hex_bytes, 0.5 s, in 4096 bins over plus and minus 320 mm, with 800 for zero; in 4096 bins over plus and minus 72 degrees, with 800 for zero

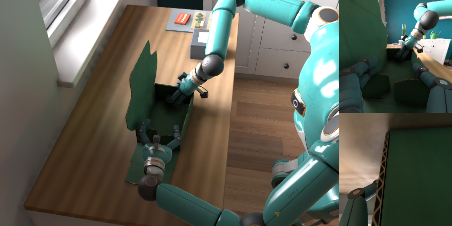R -8 933 1015, -61 77 18, -24 3 -97, 4, tips 0 -10 129, 12 11 128, -12 10 131. L -36 868 804, 11 2 99, 99 9 -11, 75, tips 0 46 145, 12 -45 146, -12 -45 147. Base. Camera 951, -1 71 71, 100 1 0

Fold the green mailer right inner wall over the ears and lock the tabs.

8317F98348077DD7FEFFF8007EA80E80080D80980080D80880080080080080080063D8007FA807800800800800800800800800800
